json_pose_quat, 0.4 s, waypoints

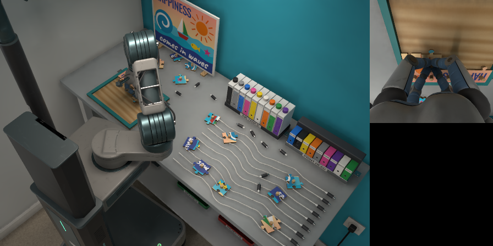R 391 169 39, 0 0 -100, 78 63 0, 6, tips 0 -12 157, 12 0 157, 0 13 157, -13 0 157. Base. Camera -429 -682 1270, 51 37 -77, 60 -80 1
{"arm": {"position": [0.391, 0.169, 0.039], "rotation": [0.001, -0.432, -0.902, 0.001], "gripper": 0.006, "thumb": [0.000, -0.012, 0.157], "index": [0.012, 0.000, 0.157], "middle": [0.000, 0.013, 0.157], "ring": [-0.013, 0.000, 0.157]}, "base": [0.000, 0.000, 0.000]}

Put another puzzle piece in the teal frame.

{"arm": {"position": [0.392, 0.169, 0.032], "gripper": 0.000, "thumb": [0.000, -0.002, 0.152], "index": [-0.001, 0.000, 0.150], "middle": [0.000, -0.002, 0.149], "ring": [0.002, 0.000, 0.149]}}
